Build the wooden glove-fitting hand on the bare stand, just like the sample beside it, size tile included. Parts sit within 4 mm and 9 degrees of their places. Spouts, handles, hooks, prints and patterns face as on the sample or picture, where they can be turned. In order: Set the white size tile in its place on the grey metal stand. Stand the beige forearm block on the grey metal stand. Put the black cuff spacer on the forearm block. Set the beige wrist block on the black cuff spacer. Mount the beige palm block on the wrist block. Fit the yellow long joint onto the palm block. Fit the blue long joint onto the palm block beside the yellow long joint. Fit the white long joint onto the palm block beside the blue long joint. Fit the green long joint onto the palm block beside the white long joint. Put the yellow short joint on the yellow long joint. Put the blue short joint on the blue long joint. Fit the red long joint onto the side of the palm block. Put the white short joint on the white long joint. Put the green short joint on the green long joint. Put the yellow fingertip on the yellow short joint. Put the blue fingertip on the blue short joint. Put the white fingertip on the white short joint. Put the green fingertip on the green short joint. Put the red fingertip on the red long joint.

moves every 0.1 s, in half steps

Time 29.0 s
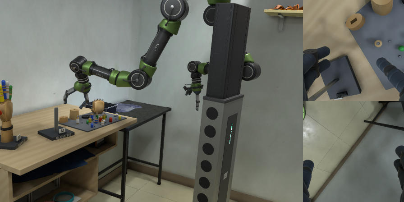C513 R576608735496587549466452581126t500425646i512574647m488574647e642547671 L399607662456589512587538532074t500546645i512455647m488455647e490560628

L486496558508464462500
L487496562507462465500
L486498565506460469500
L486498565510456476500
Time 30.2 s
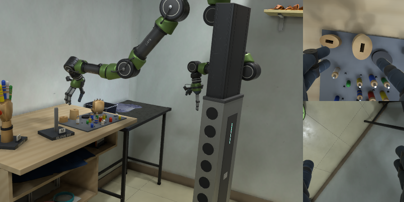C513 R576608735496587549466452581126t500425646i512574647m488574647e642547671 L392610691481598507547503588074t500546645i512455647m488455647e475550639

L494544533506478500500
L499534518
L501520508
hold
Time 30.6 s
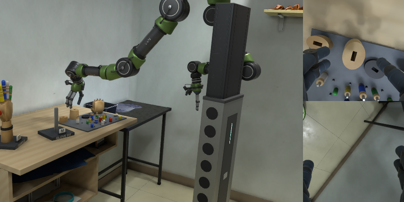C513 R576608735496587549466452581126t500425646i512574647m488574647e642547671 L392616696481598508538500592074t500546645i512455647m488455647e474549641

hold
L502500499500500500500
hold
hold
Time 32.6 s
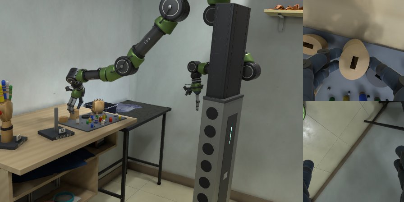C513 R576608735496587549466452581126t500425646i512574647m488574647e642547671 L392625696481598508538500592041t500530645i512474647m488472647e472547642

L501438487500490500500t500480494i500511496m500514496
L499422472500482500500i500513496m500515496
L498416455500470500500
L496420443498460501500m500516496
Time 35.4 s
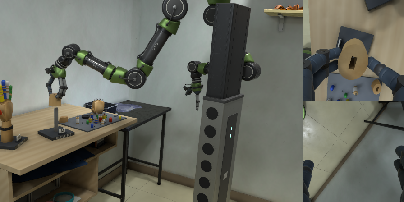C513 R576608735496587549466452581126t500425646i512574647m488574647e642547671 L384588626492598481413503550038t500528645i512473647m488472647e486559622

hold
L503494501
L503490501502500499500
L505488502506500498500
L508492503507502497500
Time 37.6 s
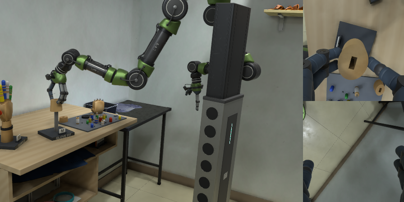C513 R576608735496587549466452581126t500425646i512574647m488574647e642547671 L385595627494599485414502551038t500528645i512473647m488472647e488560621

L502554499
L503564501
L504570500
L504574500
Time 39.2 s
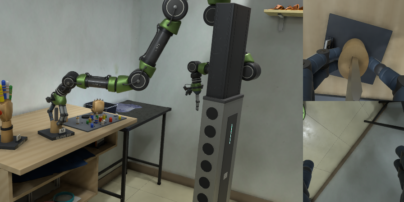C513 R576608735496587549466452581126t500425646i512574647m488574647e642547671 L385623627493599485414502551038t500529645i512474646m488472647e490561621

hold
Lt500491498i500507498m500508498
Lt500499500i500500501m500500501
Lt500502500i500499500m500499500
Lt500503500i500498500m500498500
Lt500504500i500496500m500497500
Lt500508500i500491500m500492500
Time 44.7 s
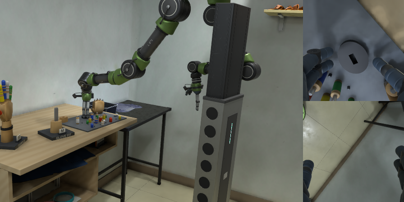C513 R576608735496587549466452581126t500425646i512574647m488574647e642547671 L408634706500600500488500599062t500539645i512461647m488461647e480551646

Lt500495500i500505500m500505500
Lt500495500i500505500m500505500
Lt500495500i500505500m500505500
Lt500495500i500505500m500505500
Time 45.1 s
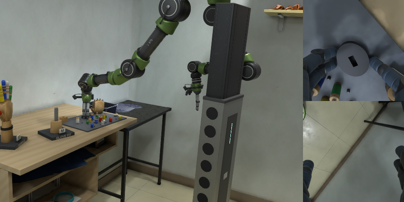C513 R576608735496587549466452581126t500425646i512574647m488574647e642547671 L408635706500600500488500599050t500534645i512466647m488466647e480551646

Lt500495500i500505500m500505500
L502496499t500501500i500501500m500505500
L502482499t500499500m500501500
L500464496t500492498i500506499m500504499
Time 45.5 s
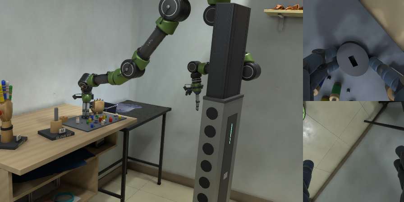C513 R576608735496587549466452581126t500425646i512574647m488574647e642547671 L408635706500600500488500599048t500533646i512467647m488470647e480551646

L496436480t500484496i500511498m500509498
L491414458500498500500t500481495i500515497m500513497
L483402429500494500500i500515496
L474402402497490499500i500516496m500514496
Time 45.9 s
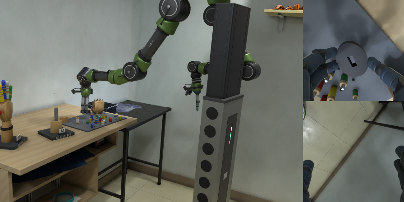C513 R576608735496587549466452581126t500425646i512574647m488574647e642547671 L407624702500600500487500599044t500530645i512467647m488470647e483554642

L468410383497488499500
L465418371497488499500
L463424366497488499500
L464430363497488499500
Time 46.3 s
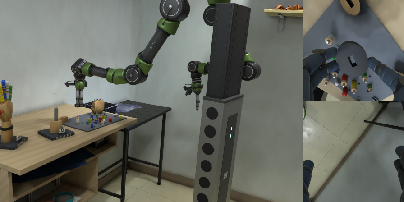C513 R576608735496587549466452581126t500425646i512574647m488574647e642547671 L402612686500600500482500598044t500530645i512468647m488470646e485557635

L463434361497488499500
L462438360497488499500
L462440358498488501500
L461444356498486501500
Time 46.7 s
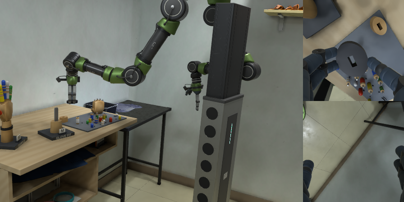C513 R576608735496587549466452581126t500425646i512574647m488574647e642547671 L395601662501600499475501597044t500530645i512468647m488470646e483557628

L461448356498486501500
L463456355497488499500
L462470360499490498500
L466486369499492498500
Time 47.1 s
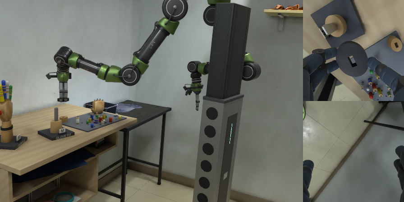C513 R576608735496587549466452581126t500425646i512574647m488574647e642547671 L389595640501600498468502595044t500530645i512468647m488470646e478555621

L475508400500494500500
L485524435498496501500
L495524467
hold
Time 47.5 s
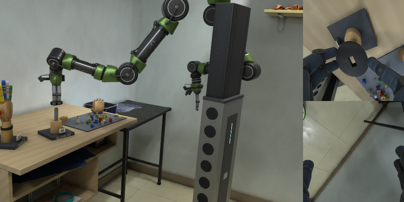C513 R576608735496587549466452581126t500425646i512574647m488574647e642547671 L385597627501600498466502594044t500530645i512468647m488470646e476553616

hold
hold
hold
hold
hold
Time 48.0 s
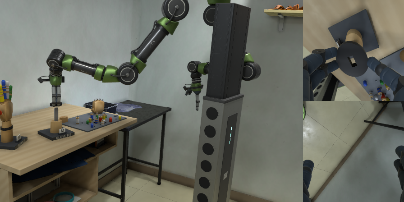C513 R576608735496587549466452581126t500425646i512574647m488574647e642547671 L385598627501600498466502594044t500530645i512468647m488470646e476553616

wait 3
L503504501503496501500
L503510501503494501500
L503516501503492501500
L503516501
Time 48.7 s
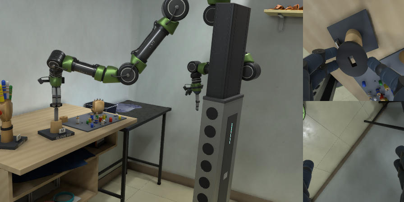C513 R576608735496587549466452581126t500425646i512574647m488574647e642547671 L385599627501600499464501593044t500530645i512468647m488470646e476554616

L503516501
L503514501500500500500
L503514501
L503514501
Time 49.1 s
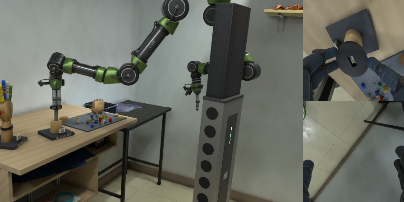C513 R576608735496587549466452581126t500425646i512574647m488574647e642547671 L385602627501600499462501593044t500530645i512468647m488470646e477554616

L504522498
L504530498
L504544498
L504552498
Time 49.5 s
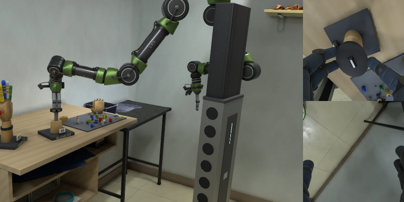C513 R576608735496587549466452581126t500425646i512574647m488574647e642547671 L385605627501600499463501593044t500530645i512468647m488470646e477554616

L504556500
L504552500
L504542500
L503532501
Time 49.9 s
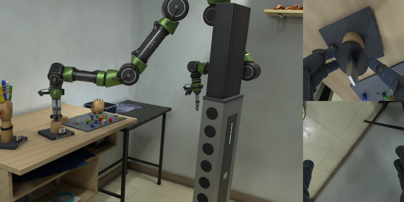C513 R576608735496587549466452581126t500425646i512574647m488574647e642547671 L385615627501600499463501593044t500530645i512468647m488470646e477554616

L502522499
L502516499
L502510499
L503508501
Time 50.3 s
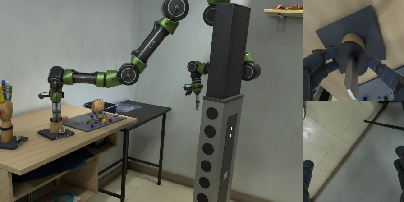C513 R576608735496587549466452581126t500425646i512574647m488574647e642547671 L385618627501600499463501593044t500530645i512468647m488470646e477554616

L504504500
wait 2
Lt500491498i500508499m500507499
Lt500499500i500500501m500500501
Lt500501500i500499500m500498500
Lt500502500i500497500m500497500
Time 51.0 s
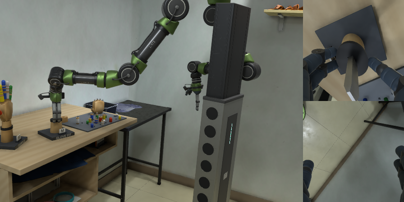C513 R576608735496587549466452581126t500425646i512574647m488574647e642547671 L385619627501600499463501593048t500532645i512466647m488469647e477554616

L502500499t500503500i500496500m500497500
L502498499t500508500i500493500m500493500
Lt500508500i500496500
Lt500505501
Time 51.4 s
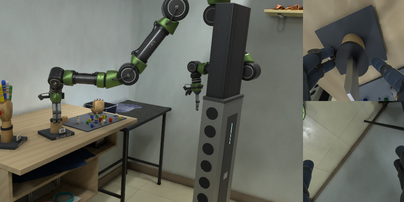C513 R576608735496587549466452581126t500425646i512574647m488574647e642547671 L385619627501600499463501593061t500539645i512461647m488463647e477554616

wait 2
Lm500499500
hold
L503488501
L503472501
L513460514500498500500
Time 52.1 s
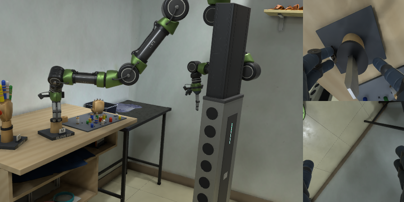C513 R576608735496587549466452581126t500425646i512574647m488574647e642547671 L385617627501600499463501593062t500540646i512461647m488461647e477554616

L529456533500492500500
L552468563500486500500
L575484590500476500500
L584498612501468502500
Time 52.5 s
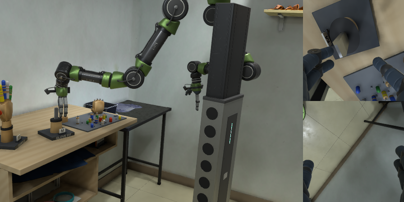C513 R576608735496587549466452581126t500425646i512574647m488574647e642547671 L392613636501600499455501590062t500540646i512461647m488461647e484558618

L580508627501462502500
L552508634501460502500
L513506638503460501500
L467500633503460501500
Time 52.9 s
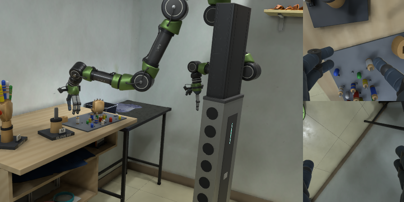C513 R576608735496587549466452581126t500425646i512574647m488574647e642547671 L399614657500600499438501578062t500540646i512461647m488461647e494562624

L428498624503462501500
L405506610501462502500
L402524596501464502500
L419540575501472502500
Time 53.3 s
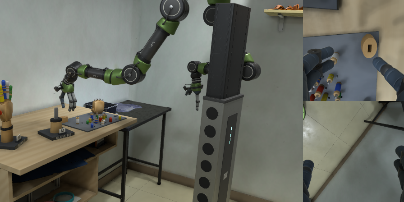C513 R576608735496587549466452581126t500425646i512574647m488574647e642547671 L387615672501600500425501566062t500540646i512461647m488461647e482556633

L447552549501482502500
L473548524501490502500
hold
hold
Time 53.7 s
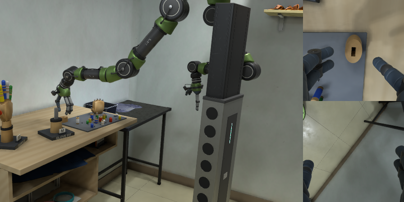C513 R576608735496587549466452581126t500425646i512574647m488574647e642547671 L380623678500600500420500560062t500540646i512461647m488461647e474550638

L502504499
hold
hold
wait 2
L502508499t500496499i500504499m500504500
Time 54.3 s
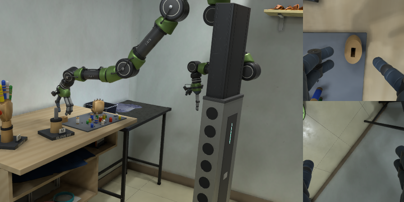C513 R576608735496587549466452581126t500425646i512574647m488574647e642547671 L380623678500600500420500559062t500540646i512461647m488461647e474550638

L504520498500498500500t500495499i500505499m500505500
L502532499t500495500i500505500m500505500
L502538499t500495500i500505500m500505500
L502538499t500495500i500505500m500505500
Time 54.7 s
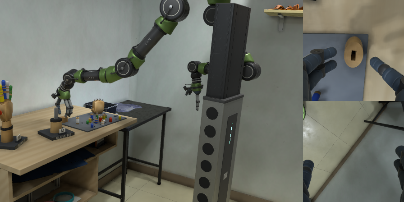C513 R576608735496587549466452581126t500425646i512574647m488574647e642547671 L380627678500600500419500559051t500535645i512466646m488466647e473549639

L502534499t500495500i500505500m500505500
L502526499t500495500i500505500m500505500
L502518499t500495500i500505500m500505500
Lt500495500i500505500m500505500
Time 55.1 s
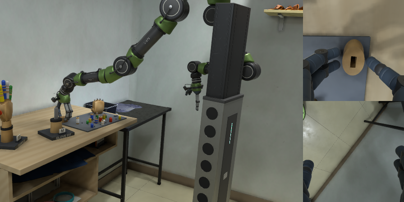C513 R576608735496587549466452581126t500425646i512574647m488574647e642547671 L380632678500600500419500559039t500528645i512472646m488472647e471547639

Lt500495500i500505500m500505500
Lt500495500i500504500m500505500
Lt500495500i500504500m500505500
Lt500499500i500501500m500501500
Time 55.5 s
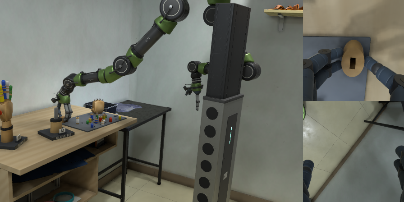C513 R576608735496587549466452581126t500425646i512574647m488574647e642547671 L380633678500600500419500559031t500524646i512476647m488476647e470547639

L502496499t500493497i500505498m500505498
L504482498t500486495i500510497m500510497
L503462497t500483493i500513496m500514495
L505432485t500484494
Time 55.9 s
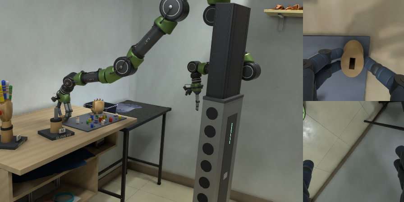C513 R576608735496587549466452581126t500425646i512574647m488574647e642547671 L380631678500600500419500559029t500522645i512477646m488477647e471548639

L505408470i500514496m500514496
L509392444500502500500
L510386420499504498500t500485495
L512390399499506498500
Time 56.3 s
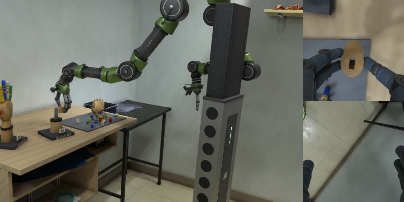C513 R576608735496587549466452581126t500425646i512574647m488574647e642547671 L381614670500600500420500560028t500522644i512477646m488477647e477553634

L513396386
L515404376497506499500
L515410372497506499500
L516418367497506497500
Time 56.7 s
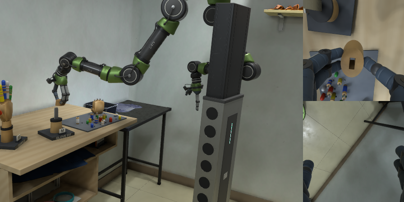C513 R576608735496587549466452581126t500425646i512574647m488574647e642547671 L382602654500600500421500562028t500522644i512477646m488477647e481556627

L515424366498506496500
L515444370
L514466383499504498500
L511498413
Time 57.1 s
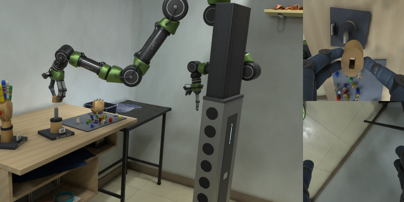C513 R576608735496587549466452581126t500425646i512574647m488574647e642547671 L384592634501600499423502564028t500522644i512477646m488477647e481556620

L509520444
L506524474
hold
hold
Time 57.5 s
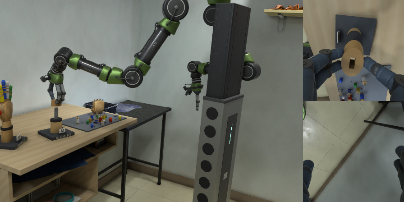C513 R576608735496587549466452581126t500425646i512574647m488574647e642547671 L385595627502600499423502564028t500522644i512478646m488477647e482557618

hold
hold
L502504499501498497500
L500510500501496493500
L500514500
